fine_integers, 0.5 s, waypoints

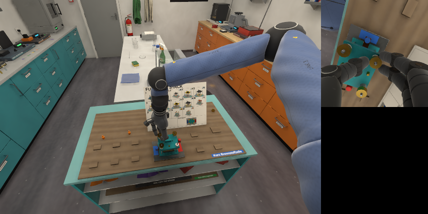R 598 -34 131, 1 0 -100, 91 41 1, 19, tips 0 -22 177, 15 19 178, -15 19 178. Base. Head -4 42. Camera 141 -9 757, 74 -5 -67, -6 -100 0
59791,-3404,13099,17081,26275,58,1882,0,-2210,17652,1517,1900,17765,-1517,1943,17810,0,0,0,-632,7327

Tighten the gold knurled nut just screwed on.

59819,-3432,13361,15815,27082,72,2316,0,-2367,17665,1517,2098,17764,-1517,2150,17812,-3,0,2,-657,7327
